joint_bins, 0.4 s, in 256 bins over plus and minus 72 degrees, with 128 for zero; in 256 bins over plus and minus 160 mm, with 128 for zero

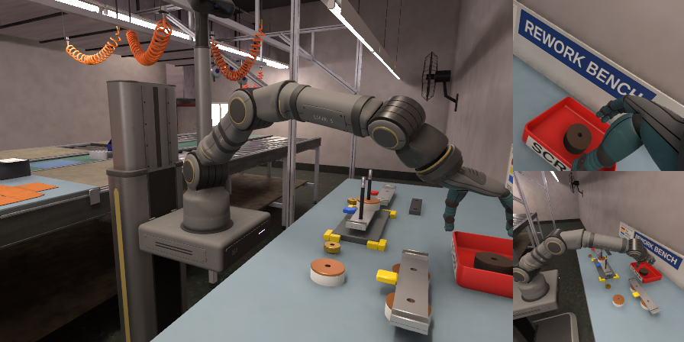R joints 24 44 7 56 33 45 -32, 674 -113 80, 13 29 -95, 99 0 14, 68, tips 13 -1 105, 17 79 106, 4 79 105. Torso joints 425. Base. Camera 582 -698 258, -45 87 -19, 89 46 0

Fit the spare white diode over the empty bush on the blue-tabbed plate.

147 110 131 156 136 133 110 212 128 128 128 128 128 128 128 128 128 128 128 128 128
